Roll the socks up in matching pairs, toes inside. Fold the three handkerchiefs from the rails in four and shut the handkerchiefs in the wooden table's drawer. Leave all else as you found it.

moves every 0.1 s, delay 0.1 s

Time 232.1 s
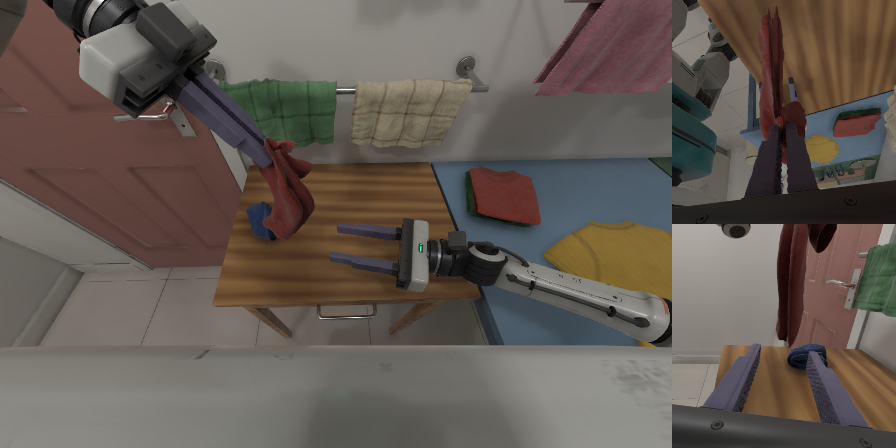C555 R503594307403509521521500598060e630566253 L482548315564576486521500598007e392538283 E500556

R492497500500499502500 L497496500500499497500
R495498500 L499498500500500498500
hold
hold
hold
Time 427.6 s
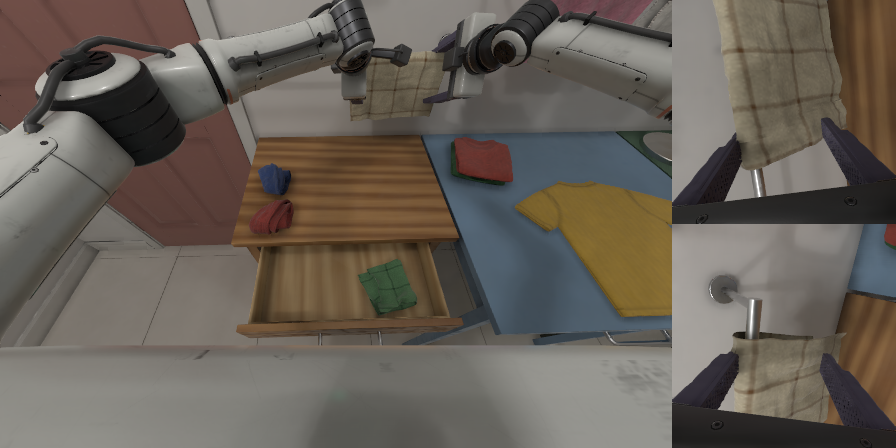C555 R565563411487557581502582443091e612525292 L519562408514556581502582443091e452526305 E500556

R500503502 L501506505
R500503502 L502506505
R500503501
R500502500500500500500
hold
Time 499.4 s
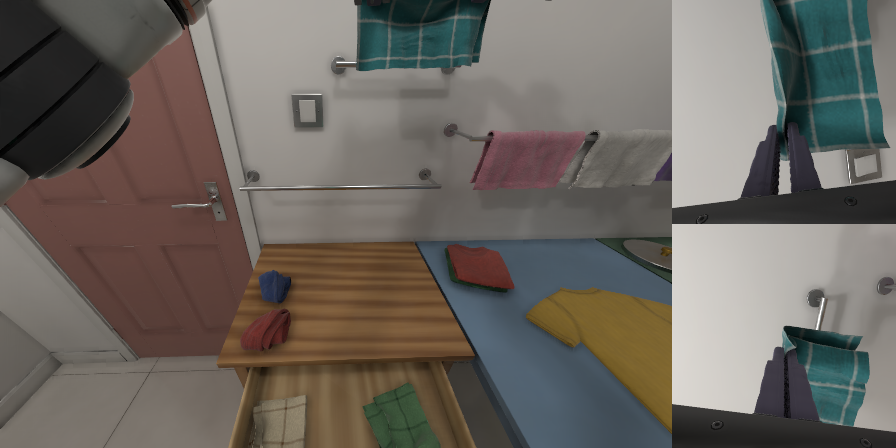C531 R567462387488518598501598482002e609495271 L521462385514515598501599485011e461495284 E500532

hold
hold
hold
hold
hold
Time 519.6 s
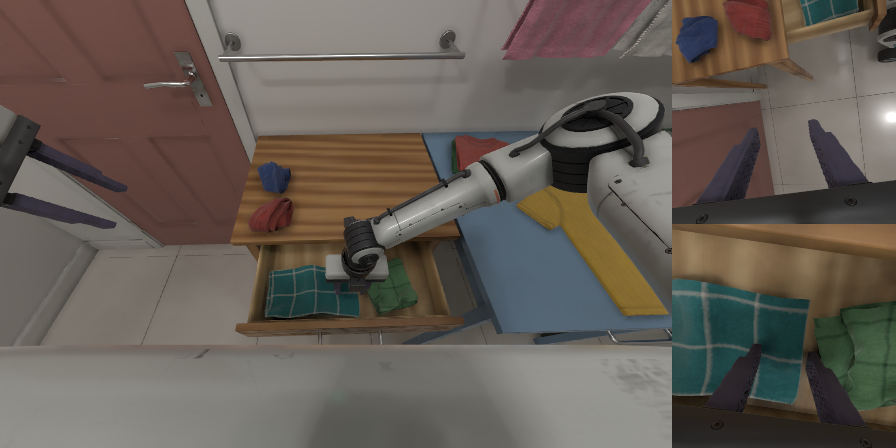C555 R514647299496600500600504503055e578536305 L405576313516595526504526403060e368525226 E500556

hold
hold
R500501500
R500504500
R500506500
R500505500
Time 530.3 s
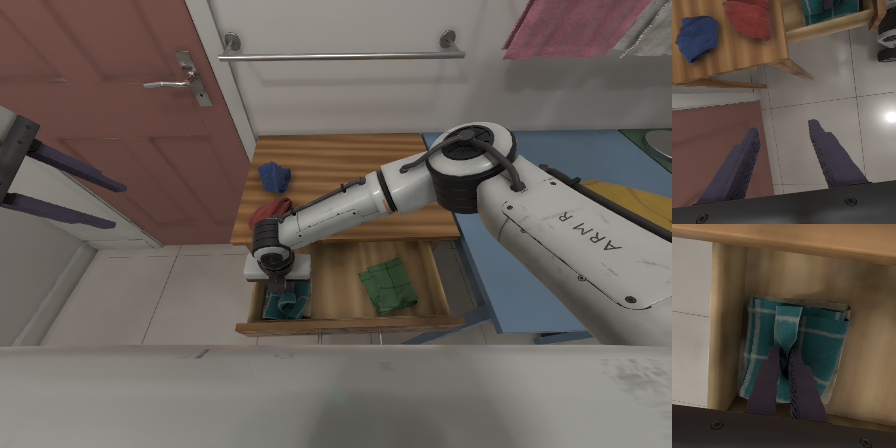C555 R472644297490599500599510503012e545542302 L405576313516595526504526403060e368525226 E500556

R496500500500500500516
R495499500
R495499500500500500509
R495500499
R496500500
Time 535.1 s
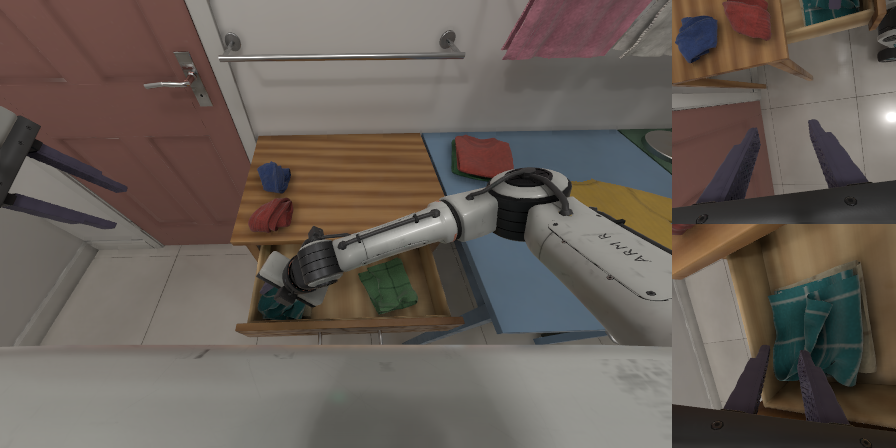C555 R466634292451587508580549466038e570557301 L405576313516595526504526403060e368525226 E500556

R503500502495514497500
R503500502495514497500
R503500502496515496500
R504500501496515496503
R504500501496514497500
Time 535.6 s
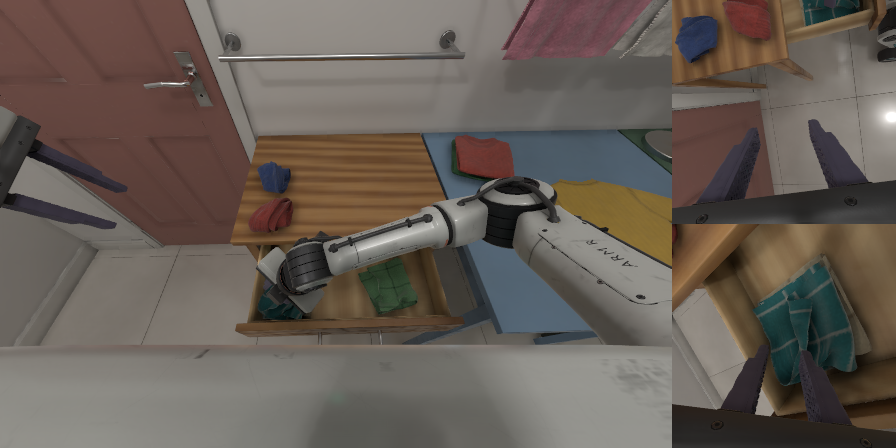C555 R468634293460591513570540441038e567560300 L405576313516595526504526403060e368525226 E500556

R504500501496514497500e494500500
R504500501496514497504
R504500501496514496500
R504500501495514496500
R504500501495515497500
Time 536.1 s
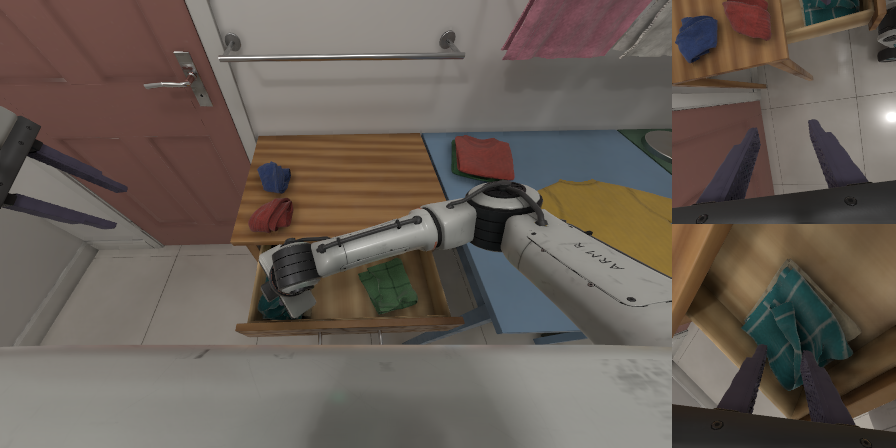C555 R470634293469594515554530421042e563561299 L405576313516595526504526403060e368525226 E500556

R504500501496515497500
R504500501496514497503
R504500501496514497500
R504500501495514497500
R504500501495514497500
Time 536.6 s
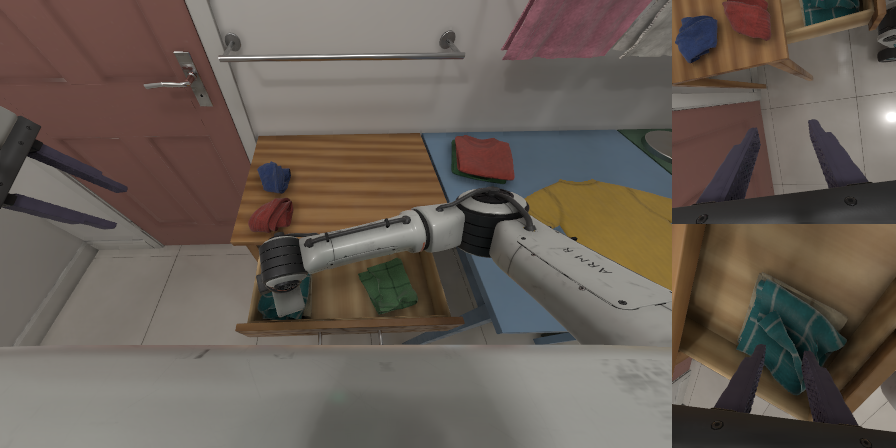C555 R472634294479597514531521407045e560563298 L405576313516595526504526403060e368525226 E500556

R505501501496514496500
R505500501496514496500
R504500501496514497503
R504500501496515497500
R505500501496515497500
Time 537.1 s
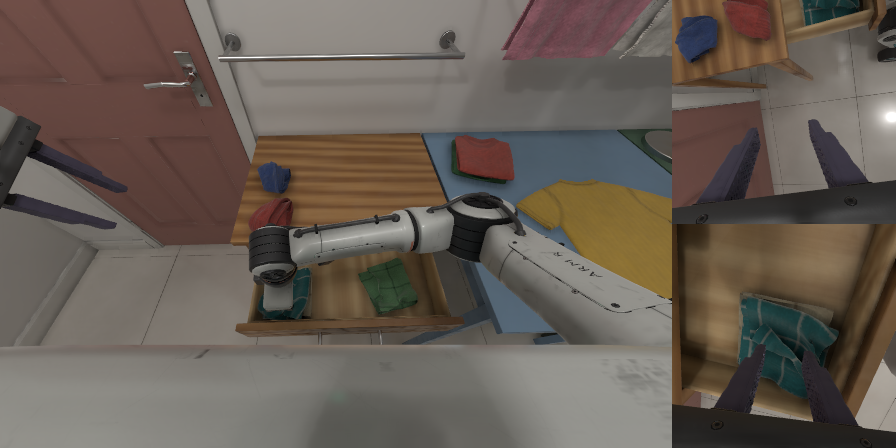C555 R475634295489599510506511401045e557565297 L405576313516595526504526403060e368525226 E500556

R505501500495514497504
R504500500495514497500
R504500501496514496500
R504500501496512497500
R504500501497510498500
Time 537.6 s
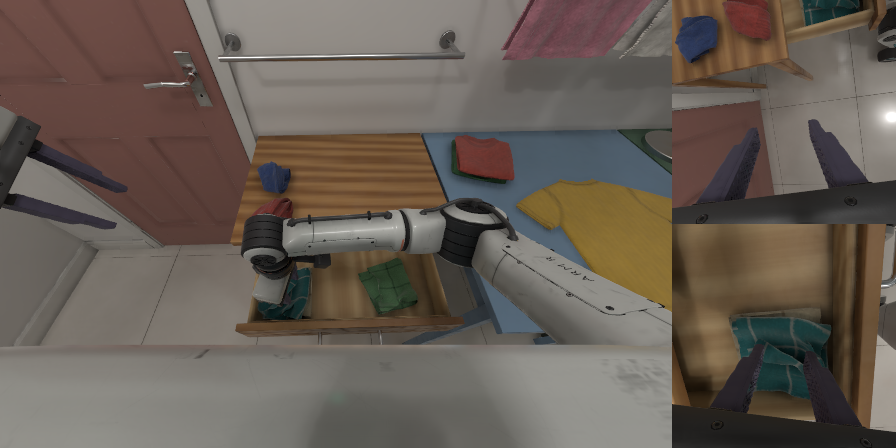C555 R477634295497600504479503402049e554567295 L405576313516595526504526403060e368525226 E500556

R503500501498508498500
R502500500498506499500
hold
hold
hold
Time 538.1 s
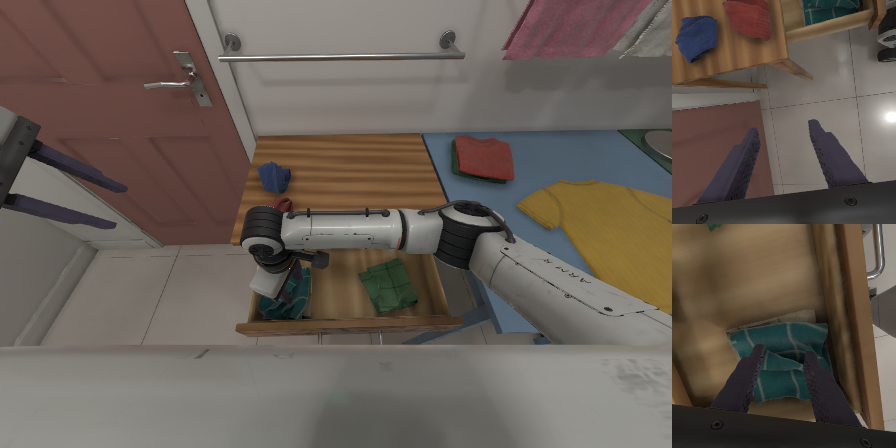C555 R478634295500600500466500406049e554567295 L405576313516595526504526403060e368525226 E500556

R500501500500501500497
R500502500
R500503500500503500500
R499504499500504500493
R499505499501504500500
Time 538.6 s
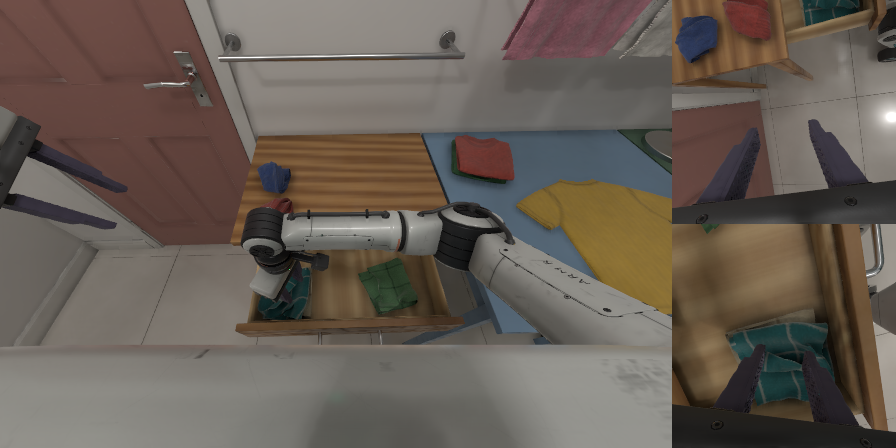C555 R478635295500600499463500407039e554568295 L405576313516595526504526403060e368525226 E500556

R500506500501505499493
R500506500500506500500
R500506499500506500493
R500506499500506500500
R499506499500505500493e499501499
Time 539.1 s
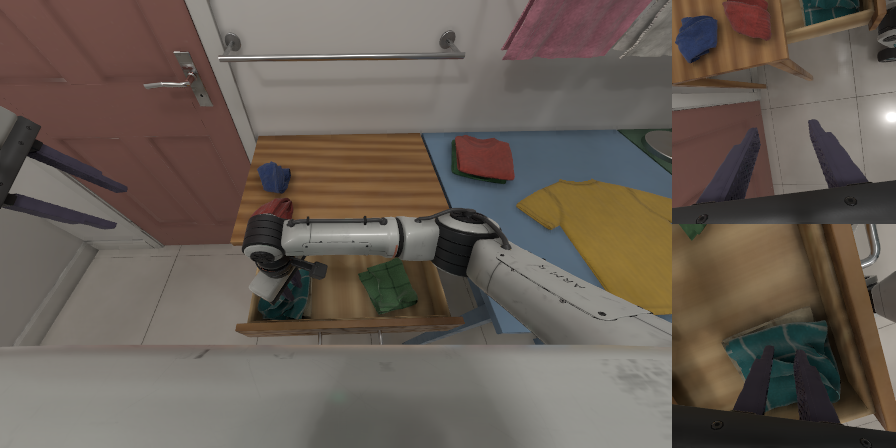C555 R478638295501600500453500412025e553570293 L405576313516595526504526403060e368525226 E500556

R500506500500504500500
R500506500500502500494
R500507500500501500500
R500506500
R500506500
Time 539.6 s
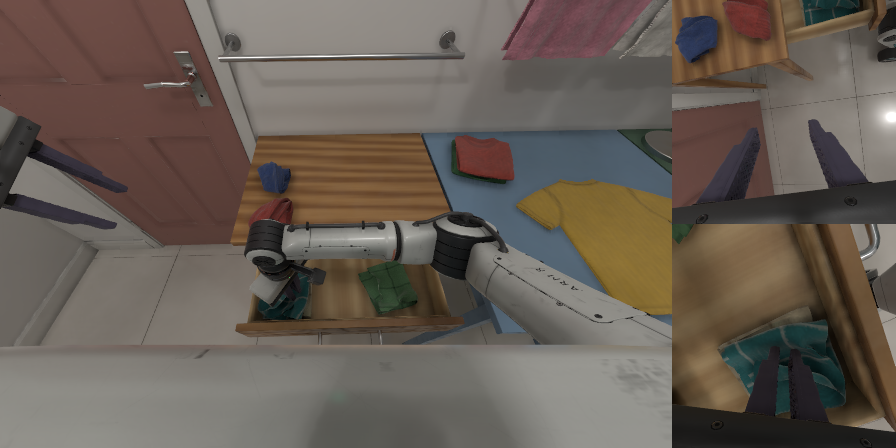C555 R478642295501600500449500414012e553571292 L405576313516595526504526403060e368525226 E500556

R500506500
R500506500
R500506500
R499505501
R498504501
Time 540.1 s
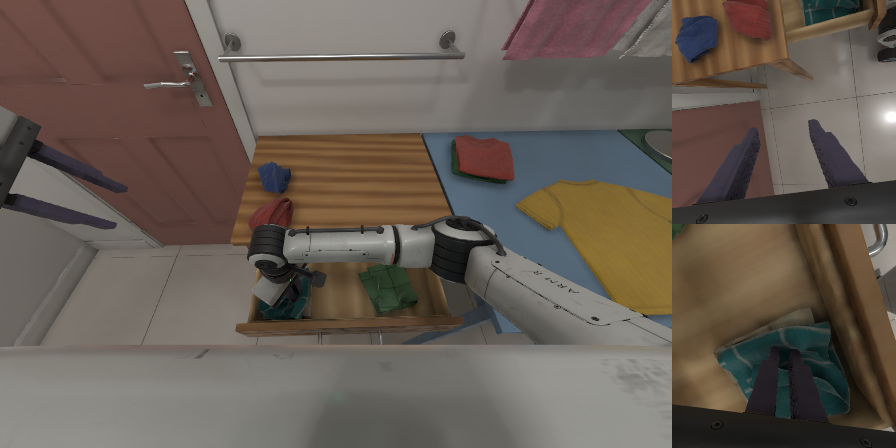C555 R478645295501600500449500414012e553572291 L405576313516595526504526403060e368525226 E500556

R497502502
R496501503
R495500504
R495500504
R495500504
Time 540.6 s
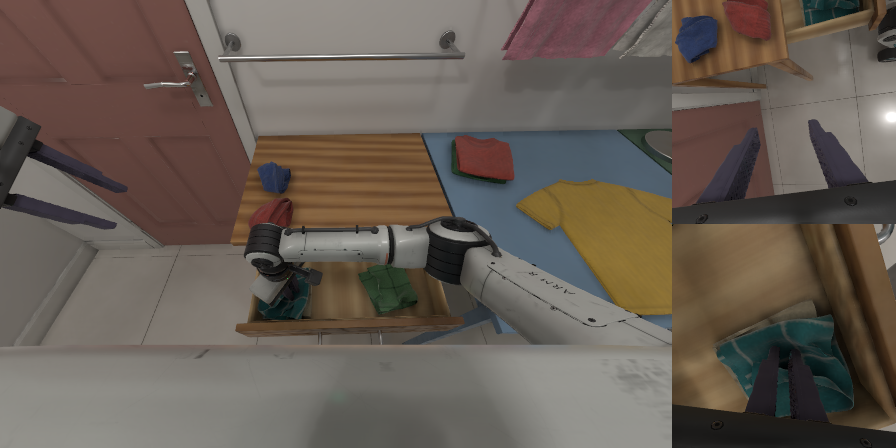C555 R476646296501600500449500414012e551572291 L405576313516595526504526403060e368525226 E500556

R495500504
R495500504
R494499504
R495499503
R496500503
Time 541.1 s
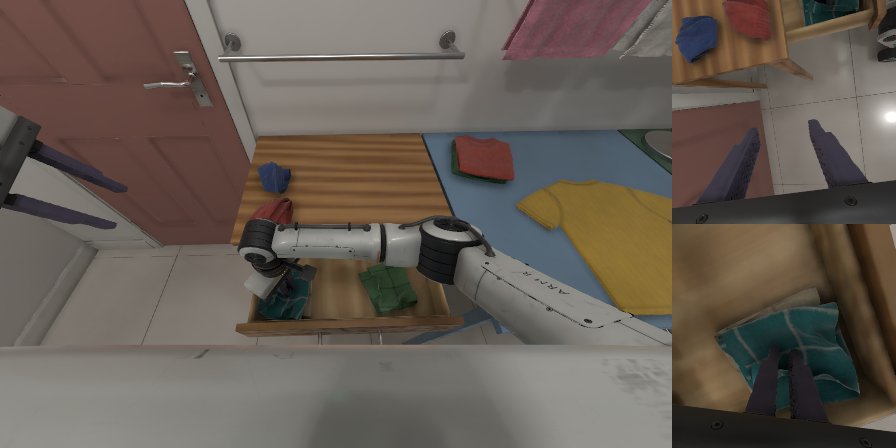C555 R473646298501600500449500414012e548572291 L405576313516595526504526403060e368525226 E500556

hold
R498500501
hold
hold
hold
R499500501500498501500
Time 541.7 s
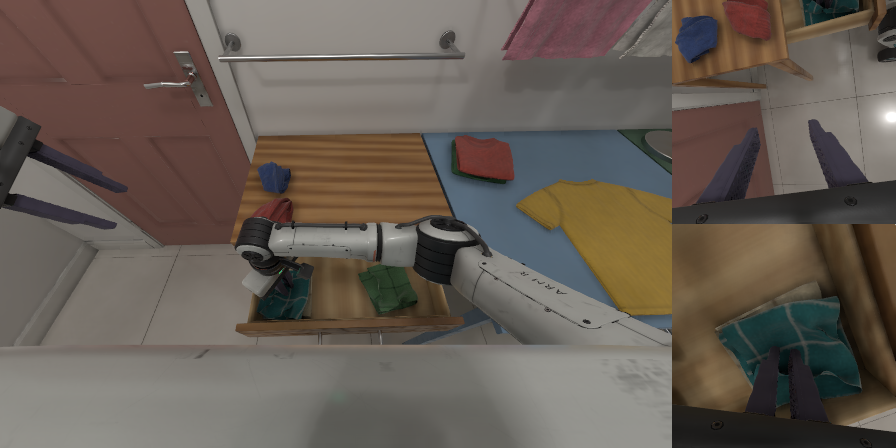C555 R472646299501600500449500414012e546571290 L405576313516595526504526403060e368525226 E500556

R498500501500497501500
R497500502500495502500
R496500503501493502500
R496500503501491502500
R495499502500491503500
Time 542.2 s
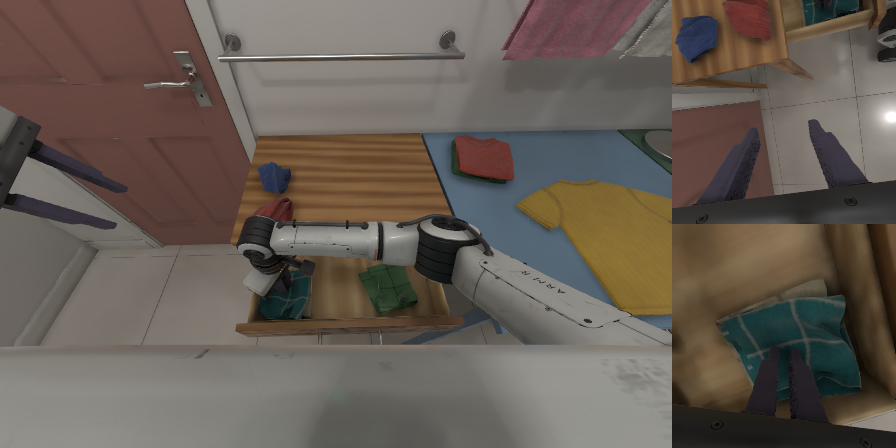C555 R471646300498600501455500410012e547571291 L405576313516595526504526403060e368525226 E500556

R496499502500491503500
R496500503500491503500
R496500502500491503500
R496499502501491503500
R495499502501491503500
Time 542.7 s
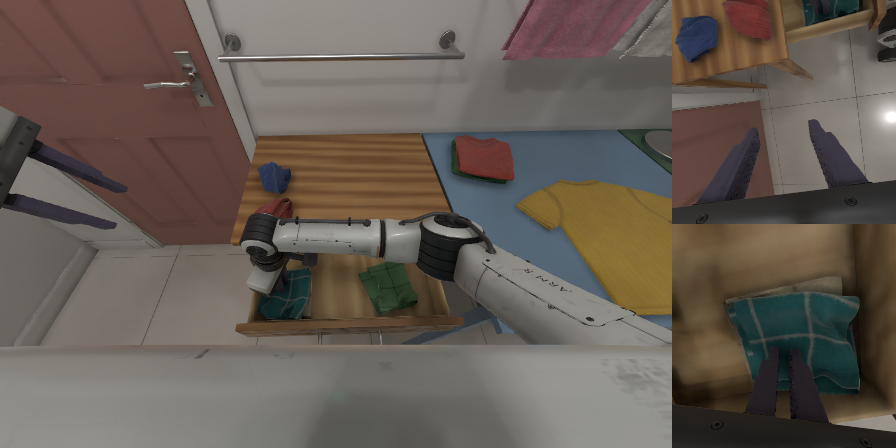C555 R468646301493600500472498404012e548570292 L405576313516595526504526403060e368525226 E500556

R496499502501492502500
R496499501501492502500
R496499500501492503500
R496499501501492503500
R496499501501492503500
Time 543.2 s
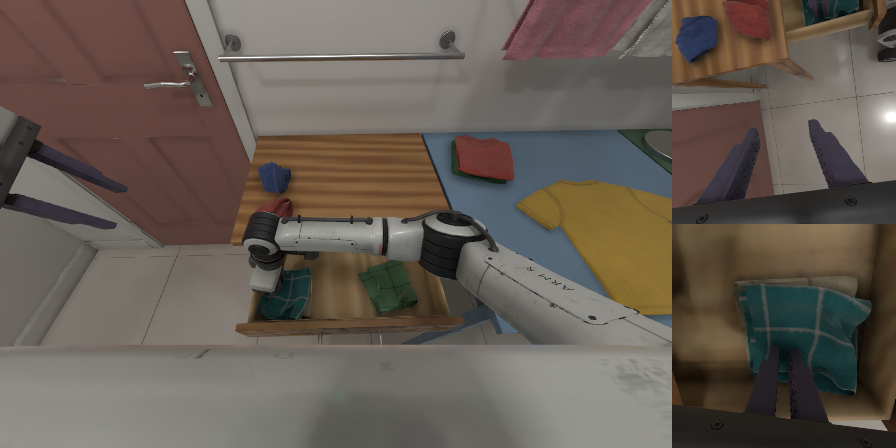C555 R466645301488599500488499401012e549570292 L405576313516595526504526403060e368525226 E500556

R496499501501492503500
R497499500501492502500e502496503
R498499500501494502500
R498500500500496501500
hold
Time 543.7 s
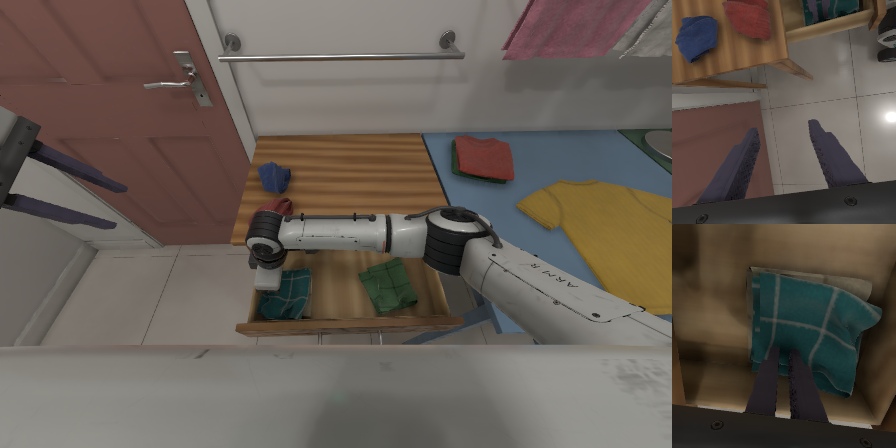C555 R464645302483599500502500400012e550569293 L405576313516595526504526403060e368525226 E500556

hold
hold
R500498500
R501497499
R501496499
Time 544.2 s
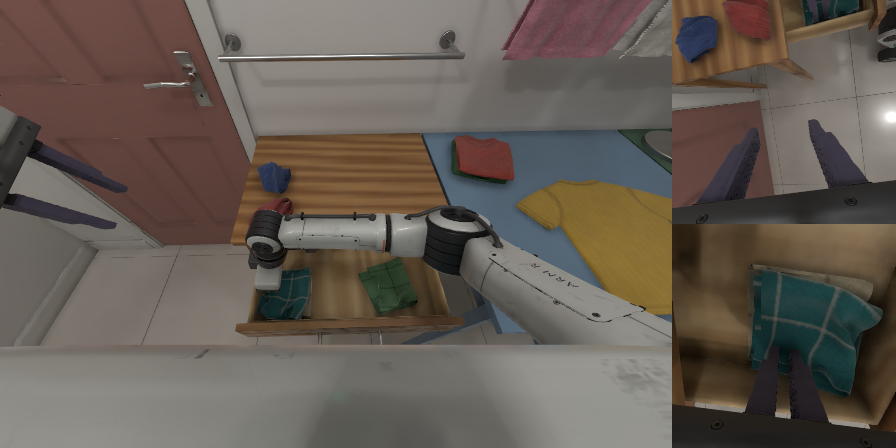C555 R464644302483599499504500400012e550569293 L405576313516595526504526403060e368525226 E500556

R502495499
R502493498
R502492498
R502491498
R502492497
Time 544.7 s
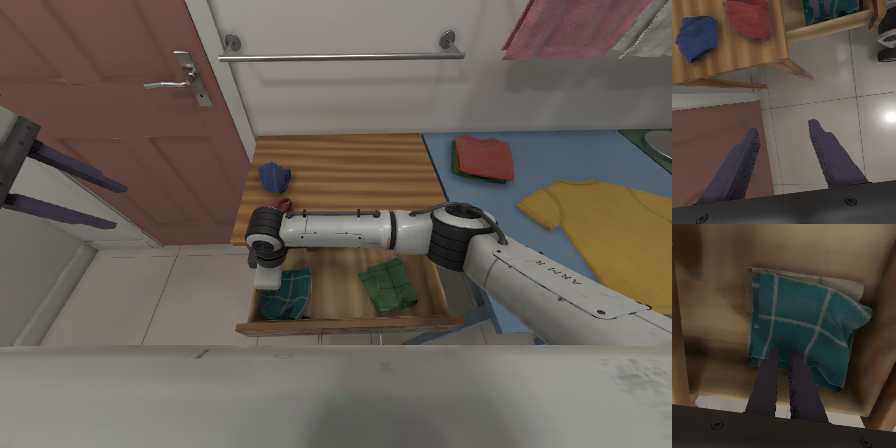C555 R465641301483599499504500400012e551568294 L405576313516595526504526403060e368525226 E500556

R501495494500501501500
R501497491
R502499488500500500500
R501500486
R501500486
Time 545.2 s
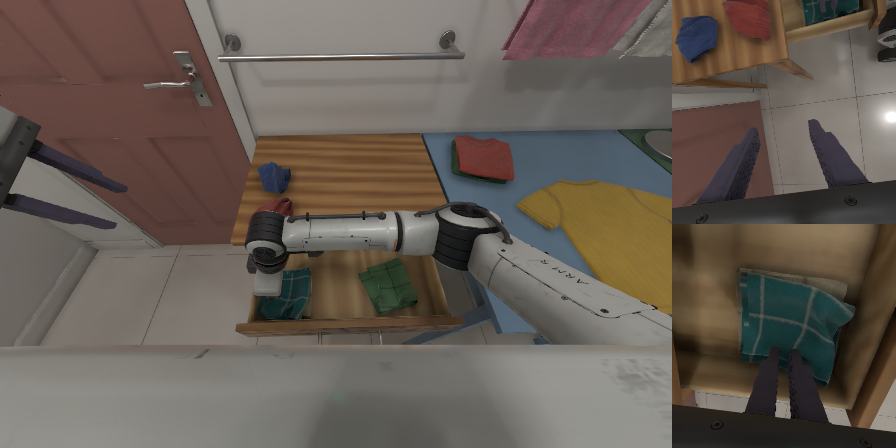C555 R466639296482598500503500400012e553568295 L405576313516595526504526403060e368525226 E500556

R501499487
R501500487
R501500487
R501501489
R501504492
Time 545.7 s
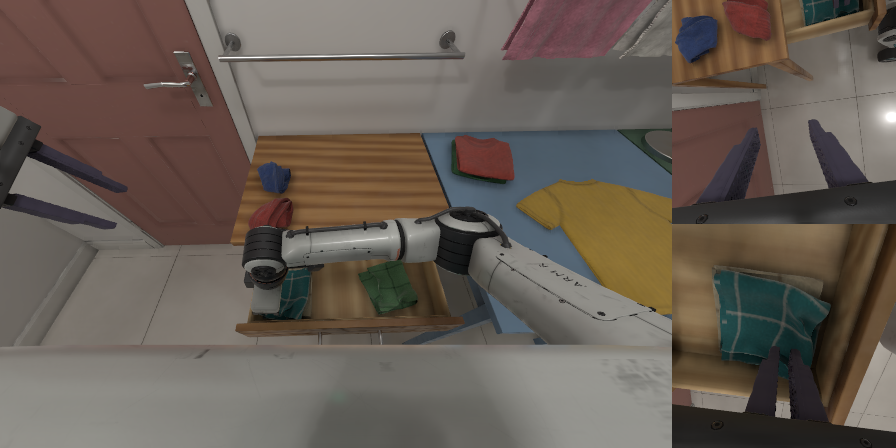C555 R467638289482598500503500400012e554569294 L405576313516595526504526403060e368525226 E500556

R500506495
R500507498
R500508499
R500509499
R500508499
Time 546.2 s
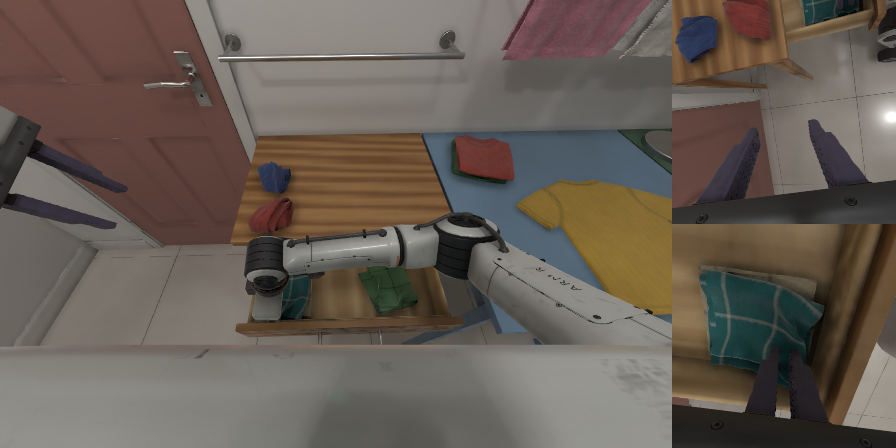C555 R467642287482598500503500400012e554571292 L405576313516595526504526403060e368525226 E500556

R500508498
R500507498
R501506499
R503504500
R505502500
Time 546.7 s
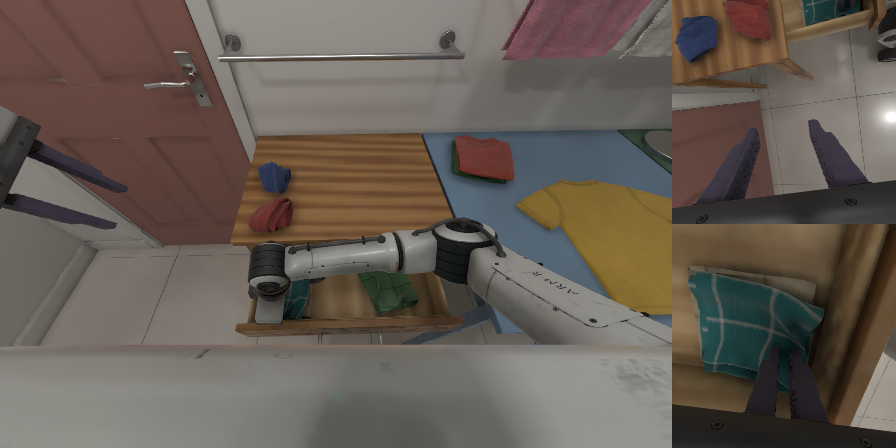C555 R467646287482598500503500400012e554573291 L405576313516595526504526403060e368525226 E500556

R505500499
R505500499
R506501500
R505501500
R504500500
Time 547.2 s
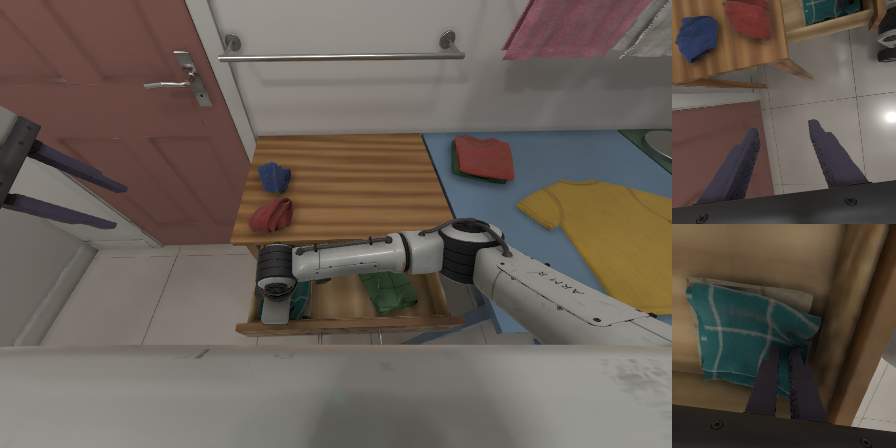C555 R470646286482598500503500400012e556573291 L405576313516595526504526403060e368525226 E500556

R504500500
R503500500
R502500500
hold
hold
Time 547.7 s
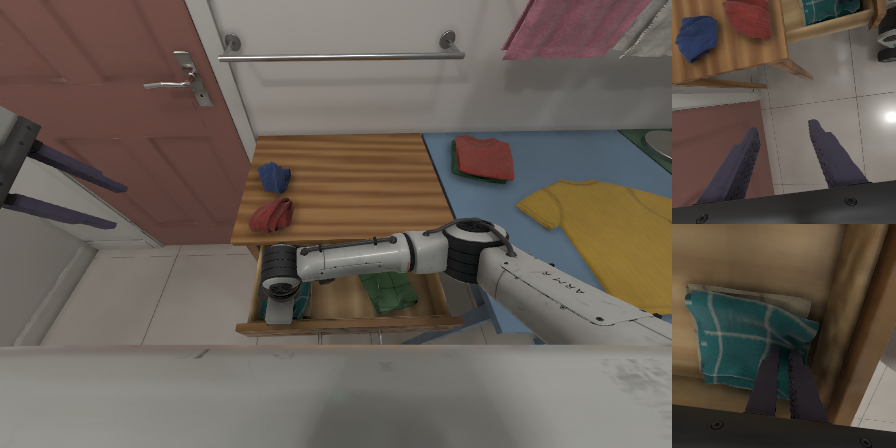C555 R472646286482598500503500400012e558573292 L405576313516595526504526403060e368525226 E500556

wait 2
R500496500
R500491500e500493505
R500486501
R500483501
R501481501
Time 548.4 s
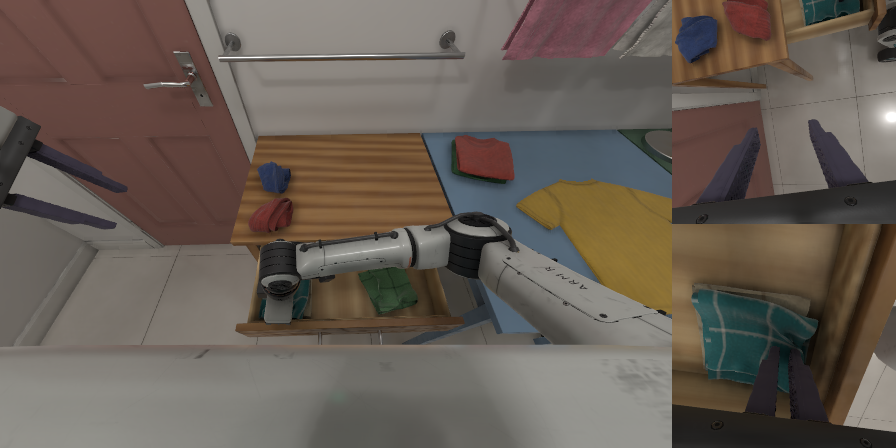C555 R472643286482598500503500400012e558571293 L405576313516595526504526403060e368525226 E500556

R502481500500499499503
R505482500
R508483499500500500504
R512484498
R515485497500500500506
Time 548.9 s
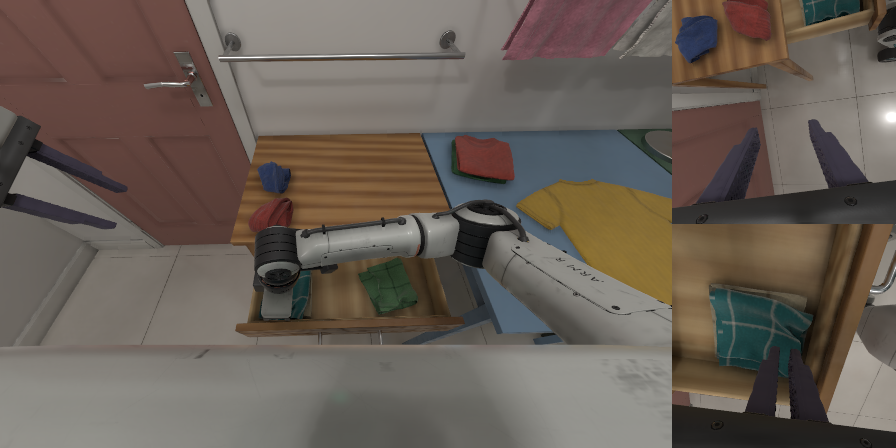C555 R474633286483598500504500400012e560567296 L405576313516595526504526403060e368525226 E500556

R516486496
R517488496499500499500
R518490496498500498500
R518491496497500497504
R519491496496500496500
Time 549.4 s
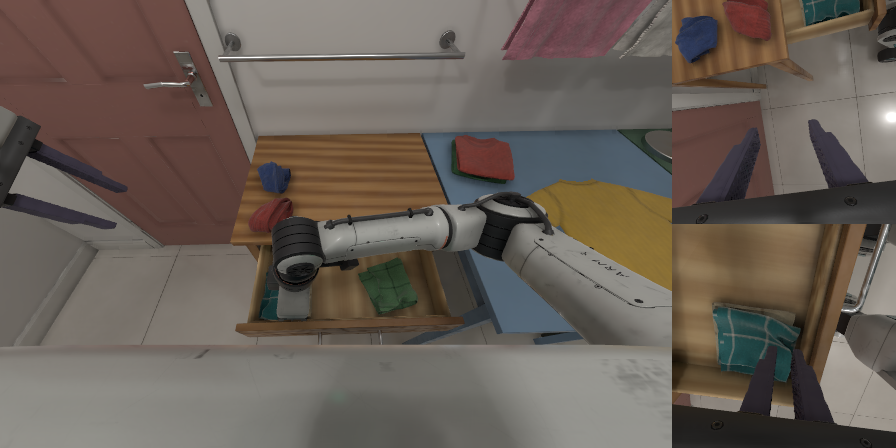C555 R483625285484599499504500400018e568565297 L405576313516595526504526403060e368525226 E500556

R520492496496500496500
R520494496497500496500
R519495496497500497500
R514496496498500498500
R510498498498500498503
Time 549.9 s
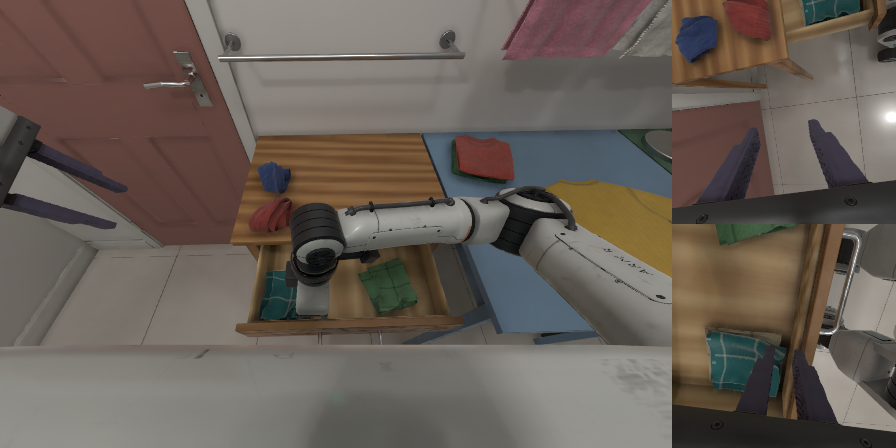C555 R493621282490599493504493400022e574563298 L405576313516595526504526403060e368525226 E500556

R505499499
hold
hold
hold
hold
hold
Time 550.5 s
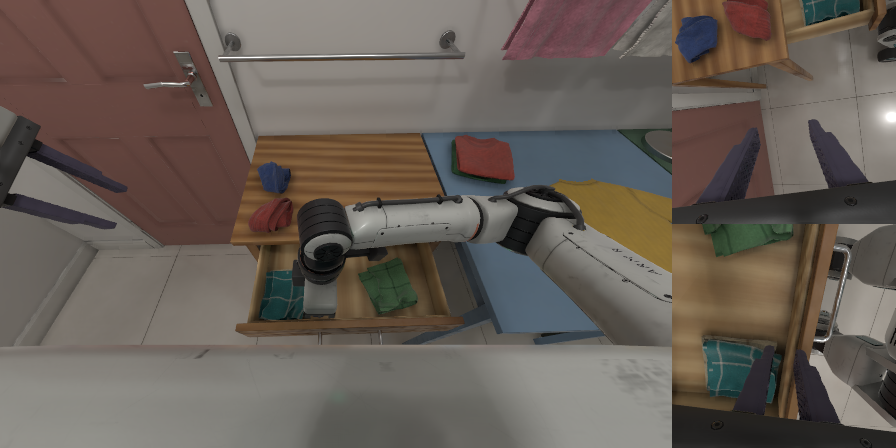C555 R496621282491599491503491400025e576562298 L405576313516595526504526403060e368525226 E500556

R502500500501497500500
R503500501501495500500
R505501502500492500500
R507501503500490500503
R509500504501487500500
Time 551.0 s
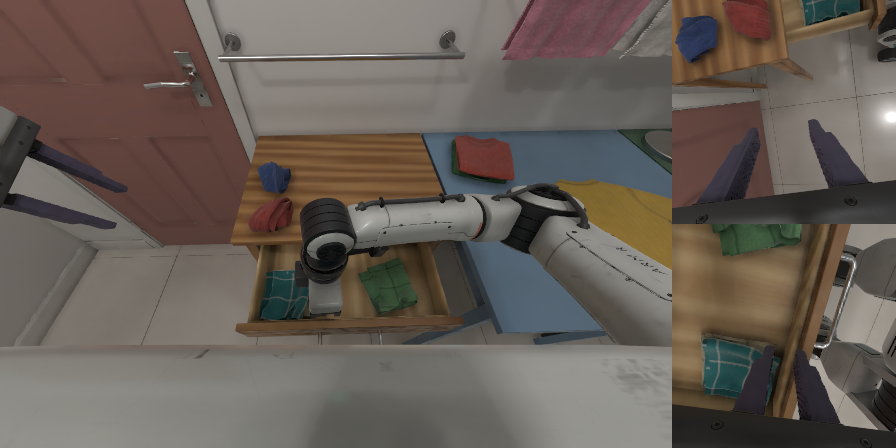C555 R498621282492599491513492401025e577562298 L405576313516595526504526403060e368525226 E500556

R509500504501485500505
R509501504501484500500
R510501504501485499505
R511501504501485499500
R510501505501484500500
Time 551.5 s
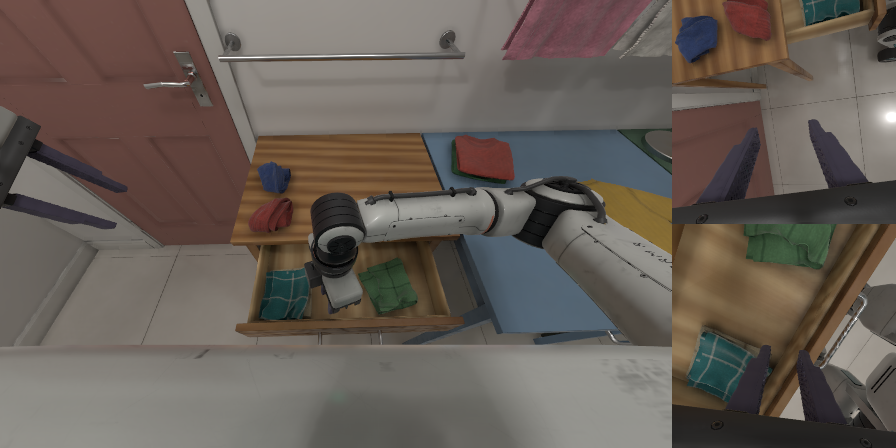C555 R503621285495600491540494408033e580559299 L405576313516595526504526403060e368525226 E500556

R510501505501484500500
R510501505501485500504
R509501506501485500500
R509502506501484500500
R509502506501484500500
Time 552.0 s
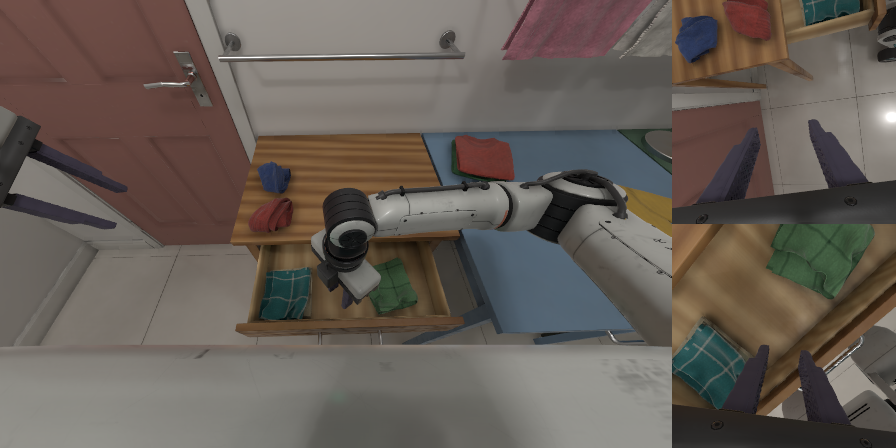C555 R508622288498600492565495424037e584556299 L405576313516595526504526403060e368525226 E500556

R509502506501485500504
R509502506501485500500
R510502506501484500500
R510502506501484499500
R509503506501485499504
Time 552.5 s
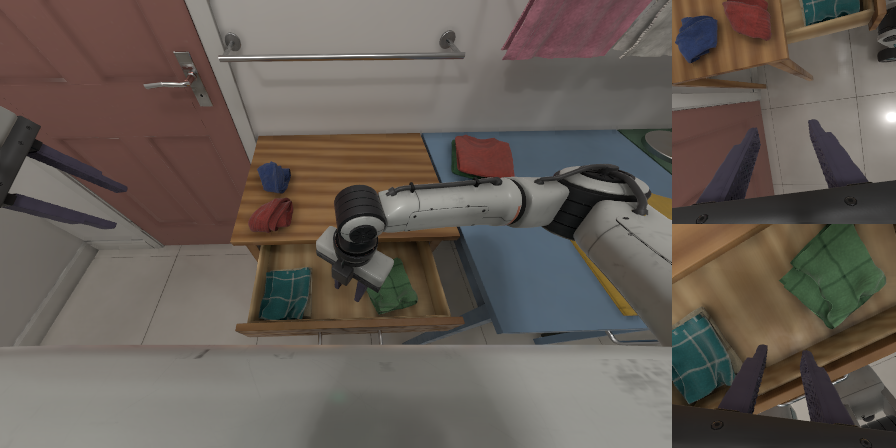C555 R513623291500600493585497447041e588554299 L405576313516595526504526403060e368525226 E500556

R509503507501485500500
R509503507501485500500
R509503507501484500500
R509503507501484500504
R508503507501485500500e506493500
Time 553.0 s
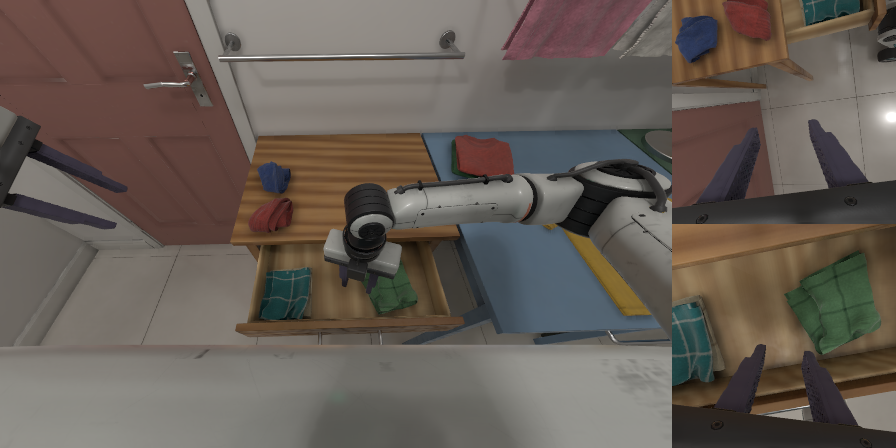C555 R518625295502600495597497474049e591551299 L405576313516595526504526403060e368525226 E500556

R508504507501485500500
R509504507501485500500
R509504507501485500504
R508504507501484500500
R508504507501484500500
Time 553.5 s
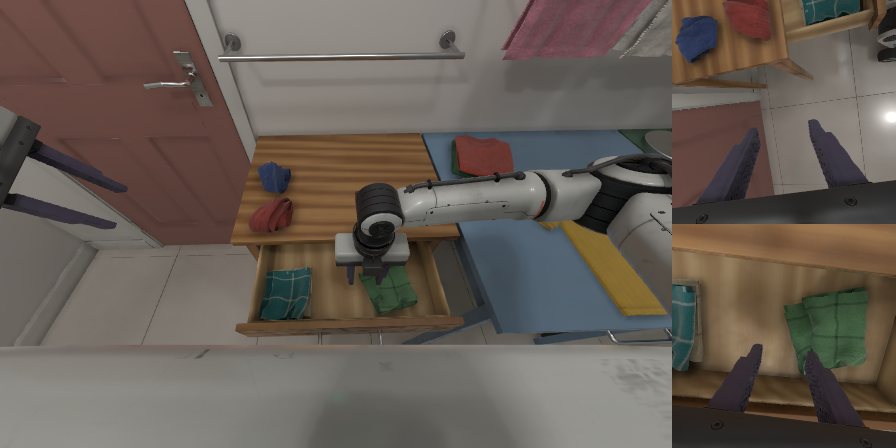C555 R523627299503600498600497503053e595549298 L405576313516595526504526403060e368525226 E500556

R509504507501485500500
R509505508501485500505
R508505508501484500500
R508505508501485500500
R508507507501490500500
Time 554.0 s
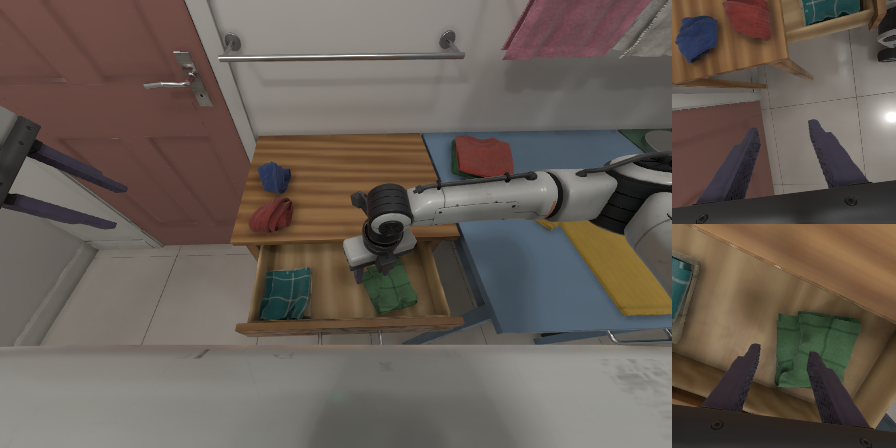C555 R527629303503600501594497533058e598547297 L405576313516595526504526403060e368525226 E500556

R508510507501495500500
R508514508
R508516508
R507517507
R505515506
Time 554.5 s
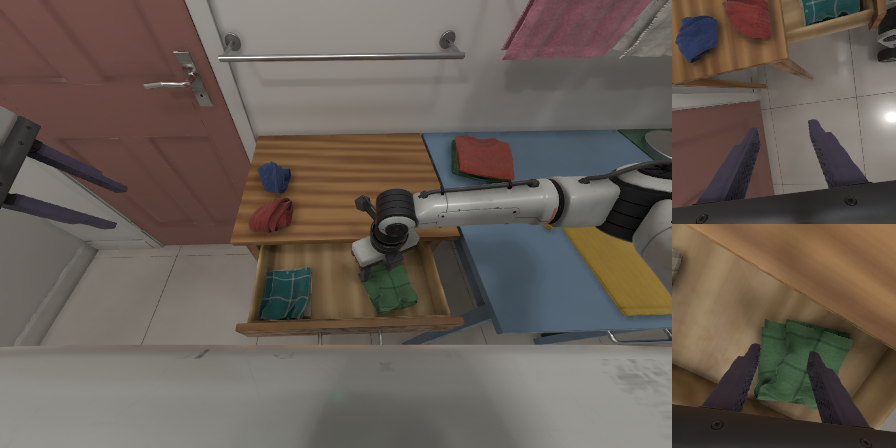C555 R532636307503600502592496540058e601548295 L405576313516595526504526403060e368525226 E500556

R504511505
R503507503
R502504502
hold
hold
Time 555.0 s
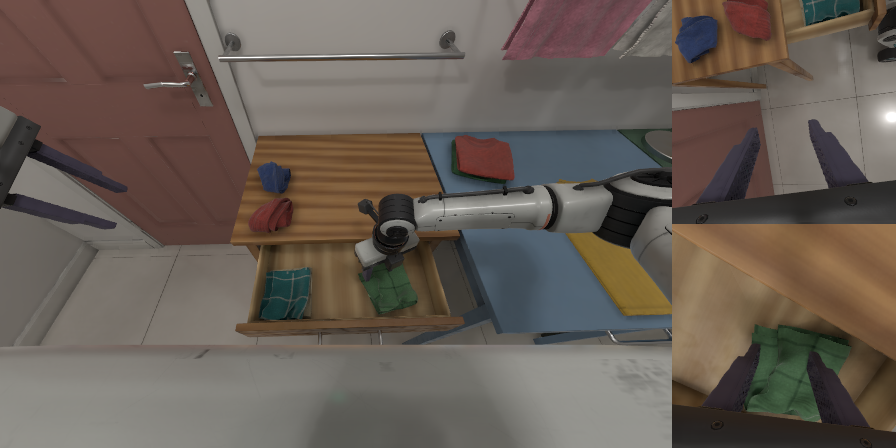C555 R533641309503600502592496540058e602551294 L405576313516595526504526403060e368525226 E500556

hold
R499504500
R499508499
R500510499
R500509500499500500500
R500509500
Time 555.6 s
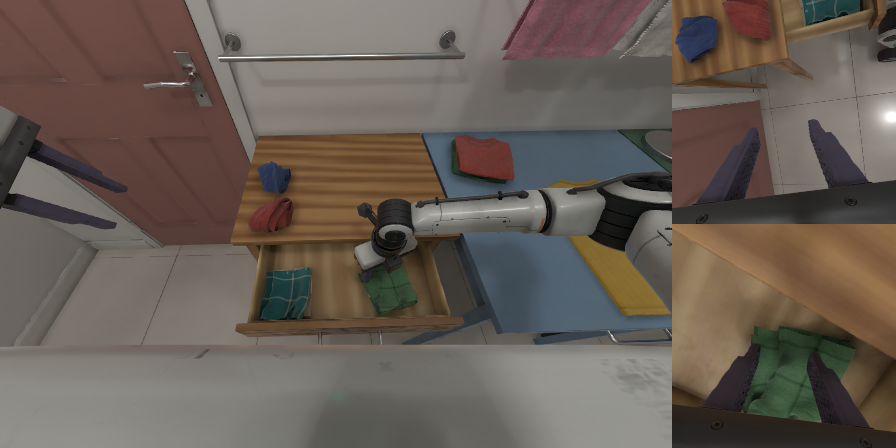C555 R533644309503600502592496539058e601552294 L405576313516595526504526403060e368525226 E500556

R499509499
R500506499
R500502500
hold
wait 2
R500502500
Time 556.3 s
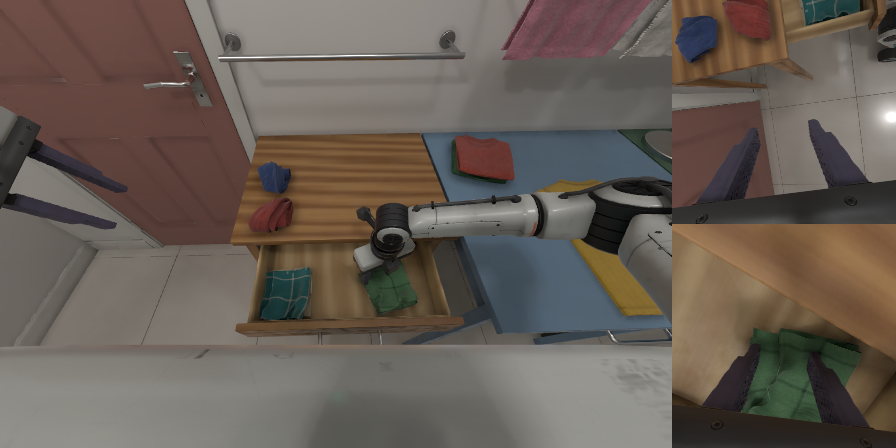C555 R533647309503600501592497540058e600554294 L405576313516595526504526403060e368525226 E500556

R500504500
R500504500
R500503500
R500501500
hold
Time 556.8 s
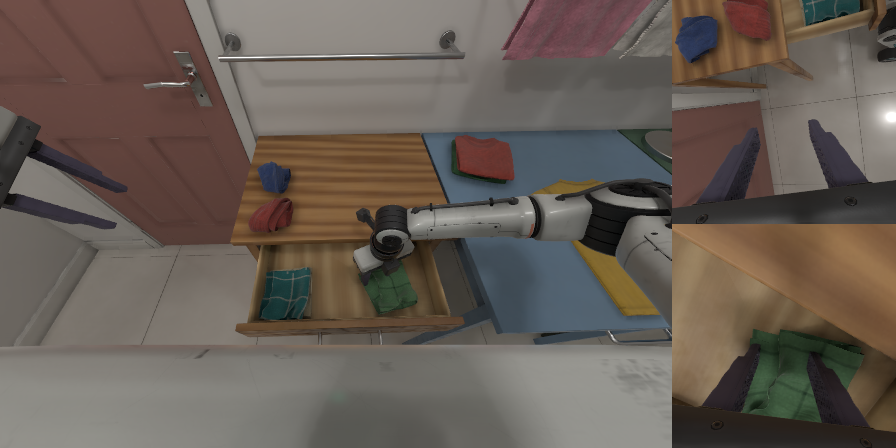C555 R533649309503600501592497540058e600555294 L405576313516595526504526403060e368525226 E500556

hold
hold
hold
R500501500500500500494
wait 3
R500500500500500499496
hold
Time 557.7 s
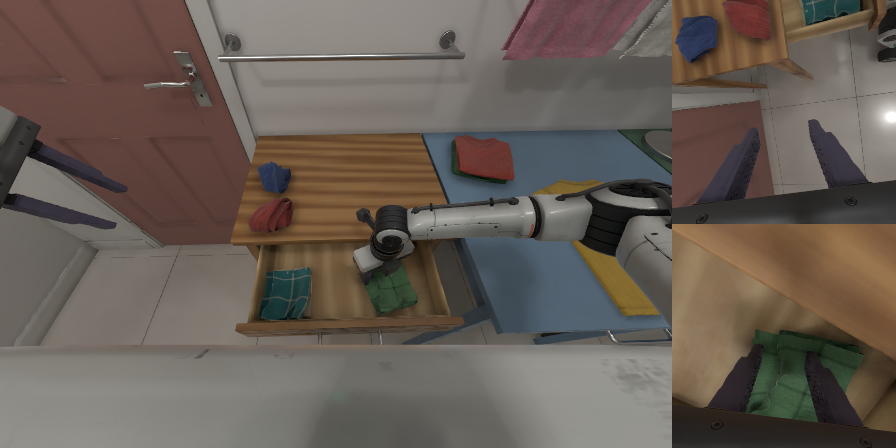C555 R533649309503600501592497540052e600555294 L405576313516595526504526403060e368525226 E500556

R499501499500500500496
R498501499
R497501499500500500495
R497501499
R497501499500500500496
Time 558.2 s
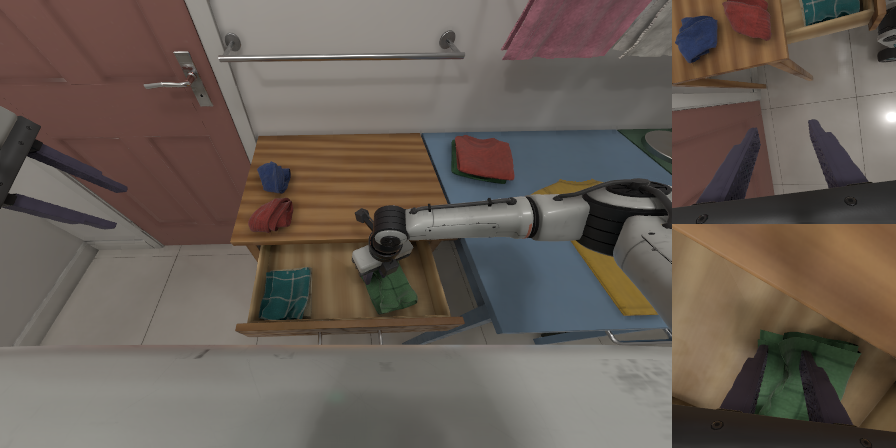C555 R532649308503600501592497540039e599555294 L405576313516595526504526403060e368525226 E500556

R497501499
R498501499
R498501498
R497501498
hold
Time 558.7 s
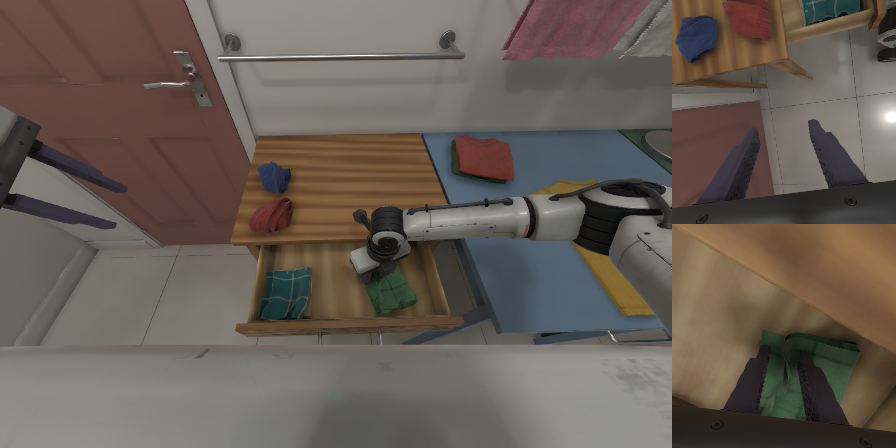C555 R531649308503600501592497539035e598555294 L405576313516595526504526403060e368525226 E500556

hold
hold
R500497500500500500503
R500493500
R500489500
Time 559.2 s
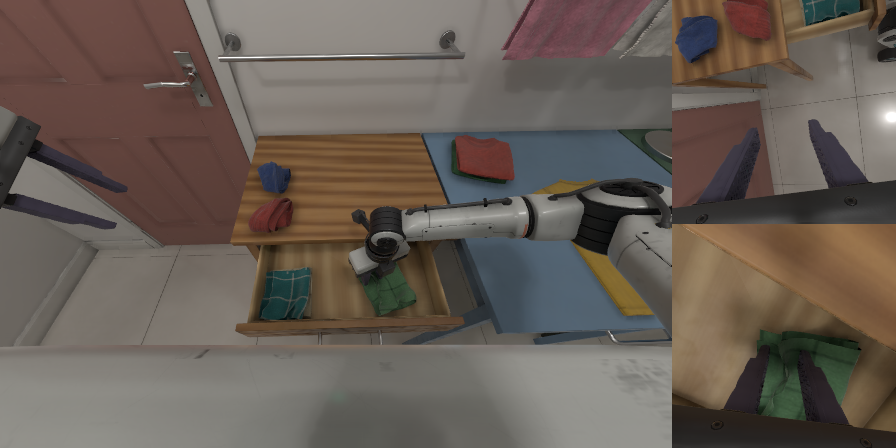C555 R531648308503600501592496540035e598555295 L405576313516595526504526403060e368525226 E500556

R500487500500500500505
R500488501
R500489500
R501491499
R502492498500501500504
